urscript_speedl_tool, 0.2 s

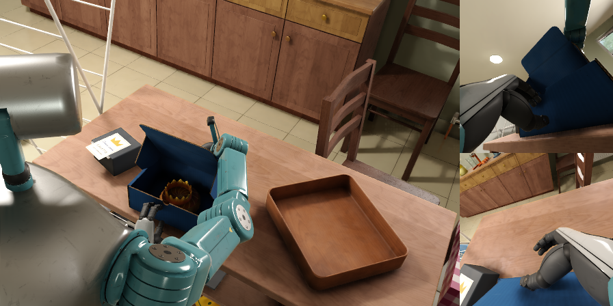R -28 903 1045, -80 53 30, 57 49 66, 60, tips 15 9 124, 21 84 125, 4 84 125. L -111 969 852, 25 31 92, 25 89 -37, 32, tips 15 -23 125, 21 -70 125, 4 -71 125. Base. Camera 1778, 6 65 76, 100 -9 0

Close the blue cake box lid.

speedl(in_tool([0.028, 0.009, -0.012, 0.08, 0.07, 0.15]), a=5) # right
rq_move(95) # right
set_thumb([0.000, 0.000, 0.000]) # right
set_index([0.000, 0.000, 0.000]) # right
set_middle([0.000, 0.000, 0.000]) # right
speedl(in_tool([0.020, -0.015, 0.062, 0.00, 0.00, 0.00]), a=5) # left
rq_move(169) # left
set_thumb([0.000, 0.000, 0.000]) # left
set_index([0.000, 0.000, 0.000]) # left
set_middle([0.000, 0.000, 0.000]) # left
set_base([0.000, 0.000, 0.00])
